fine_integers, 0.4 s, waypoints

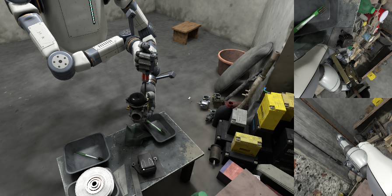R 491 118 630, 87 50 -4, 50 -87 2, 0, tips 67 94 80, 22 42 70, 5 41 71, -11 37 69, -29 45 73. L 441 67 402, 60 -77 23, -29 5 95, 50, tips 12 -14 124, 22 -70 125, 5 -87 125, -17 -85 121, -26 -73 108. Camera 901 -217 916, -64 42 -64, 56 83 -2
49121,11832,63044,-19769,-5420,-19012,0,6668,9429,7970,2185,4158,7013,483,4055,7109,-1123,3662,6869,-2885,4469,7321,44136,6742,40217,13441,3124,7232,4978,1177,-1354,12419,2250,-6986,12489,550,-8678,12527,-1691,-8468,12120,-2613,-7314,10847

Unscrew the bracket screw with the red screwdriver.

49132,11863,62621,-19770,-5423,-18998,0,6423,9559,7986,2222,4334,6686,468,4287,6826,-1128,3786,6495,-2897,4529,7254,44150,6721,40298,13410,3129,7218,3550,1593,-4037,11968,2016,-5617,12199,543,-6976,12214,-1003,-7658,12033,-3386,-7181,10886
